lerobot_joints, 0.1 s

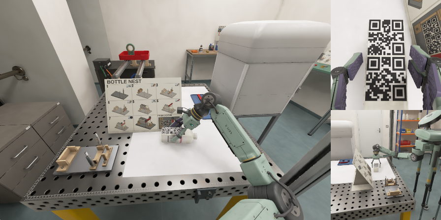R joints 68 73 -64 102 -72 95 -49, 700 -46 49, 5 60 -80, 100 -7 0, 78. Torso joints 605. Base. Head 0 34. Camera 244 0 503, 83 0 -56, 0 -100 0
{"j1.pos": 67.8, "j2.pos": 73.0, "j3.pos": -64.1, "j4.pos": 102.3, "j5.pos": -72.0, "j6.pos": 95.5, "j7.pos": -49.3, "grip.pos": 65, "t1.pos": 605.2, "forward.pos": 0.0, "left.pos": 0.0, "turn_left.pos": 0.0, "pan.pos": -0.1, "tilt.pos": 34.4}

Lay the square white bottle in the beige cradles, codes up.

{"j1.pos": 67.8, "j2.pos": 73.0, "j3.pos": -64.1, "j4.pos": 102.3, "j5.pos": -71.9, "j6.pos": 95.5, "j7.pos": -49.3, "grip.pos": 37, "t1.pos": 605.2, "forward.pos": 0.1, "left.pos": 0.0, "turn_left.pos": 0.0, "pan.pos": 0.0, "tilt.pos": 34.4}
